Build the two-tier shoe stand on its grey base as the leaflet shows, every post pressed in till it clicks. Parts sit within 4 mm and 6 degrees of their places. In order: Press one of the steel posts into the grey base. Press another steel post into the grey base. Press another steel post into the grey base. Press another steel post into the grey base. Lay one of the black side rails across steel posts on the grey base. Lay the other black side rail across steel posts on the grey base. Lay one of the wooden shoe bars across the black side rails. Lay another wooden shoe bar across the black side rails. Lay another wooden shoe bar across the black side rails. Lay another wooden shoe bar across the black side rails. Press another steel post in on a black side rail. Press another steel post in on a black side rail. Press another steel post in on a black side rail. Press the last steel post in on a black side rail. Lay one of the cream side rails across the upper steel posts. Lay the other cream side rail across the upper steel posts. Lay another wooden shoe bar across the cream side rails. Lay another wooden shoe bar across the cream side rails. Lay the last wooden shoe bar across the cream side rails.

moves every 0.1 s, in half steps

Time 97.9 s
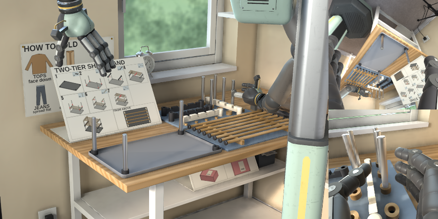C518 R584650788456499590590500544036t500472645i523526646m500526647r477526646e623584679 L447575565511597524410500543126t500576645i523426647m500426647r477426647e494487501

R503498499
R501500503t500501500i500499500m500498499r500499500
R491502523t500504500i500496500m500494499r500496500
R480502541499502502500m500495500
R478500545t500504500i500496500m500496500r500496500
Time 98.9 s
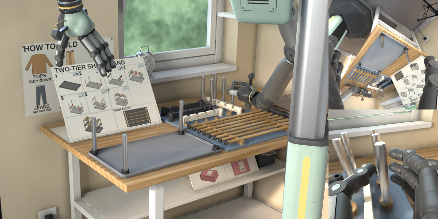C518 R579650797457500590590500543018t500480645i523517646m500516646r477518646e619585686 L447575565511597524410500543126t500576645i523426647m500426647r477426647e494487501

Rt500504500i500496500r500496500
Rt500504500i500496500m500495500r500496500
R502500501t500504500i500496500m500495500r500496500
R502500501t500499500i500496500m500500499r500496500
Ri500496500m500501499r500500501
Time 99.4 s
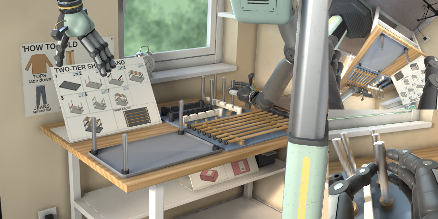C518 R579650798457500590590500543014t500482645i523513646m500513647r477513647e619585686 L447575565511597524410500543126t500576645i523426647m500426647r477426647e494487501

Ri500495500r500501500
R502496501i500495500
R502480501t500512496i500495498m500495499r500493498
R503462499t500524489i500490495m500488496r500487495e538482490
R507452500t500532482i500485492m500483493r500482492e545478487
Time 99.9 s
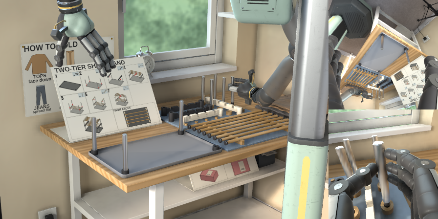C518 R579644798457500590590500543010t500484644i523510647m500511646r477512646e623584684 L447575565511597524410500543126t500576645i523426647m500426647r477426647e494487501

R512450496502498501500t500530484i500484492m500486494
R519450476502490501500i500483492m500485494
R521450454502482504500r500483493
R506464431501472505500t500528485
R488482418500464504500
